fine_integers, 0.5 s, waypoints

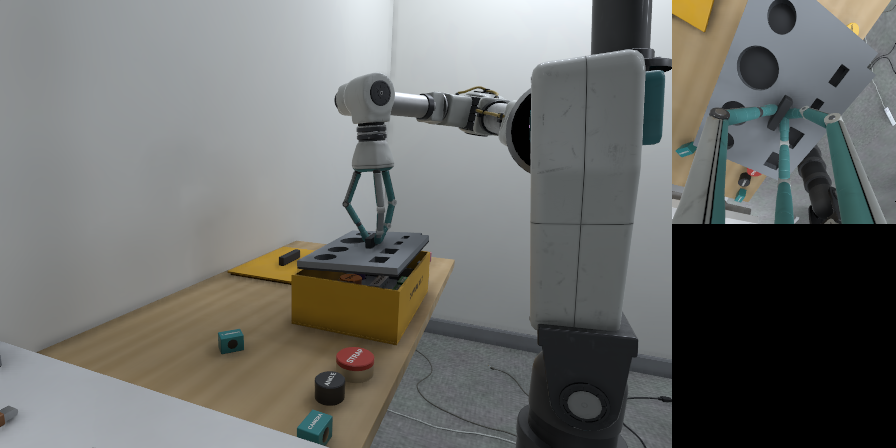R 361 -259 152, -7 -5 -100, -100 -5 7, 6, tips 0 -17 199, 3 4 199, -5 4 197. Base. Camera 79 539 343, 42 -89 -19, -90 -43 2
36122,-25897,15183,22199,-21049,-209,610,0,-1737,19852,260,364,19873,-529,378,19735,0,0,0

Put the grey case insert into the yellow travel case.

36126,-25876,14322,22324,-20712,70,1970,0,418,19085,-1956,-1618,18478,1670,-979,18554,-5,10,1
